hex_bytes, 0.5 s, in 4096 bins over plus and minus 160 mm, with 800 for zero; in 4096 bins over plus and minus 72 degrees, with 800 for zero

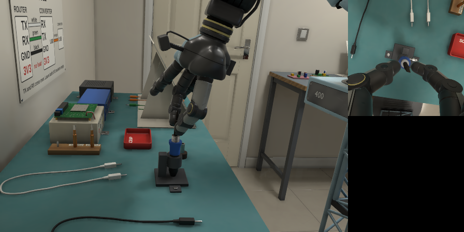R 22 196 572, -31 95 -1, -28 -8 96, 18, tips 0 -22 176, 30 125 157, 0 20 178, -30 125 157. Camera 1186, 2 31 95, 100 -6 0

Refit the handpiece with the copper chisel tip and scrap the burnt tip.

7FD80B803800800800F528008507FE80080080080079F7FF800800800
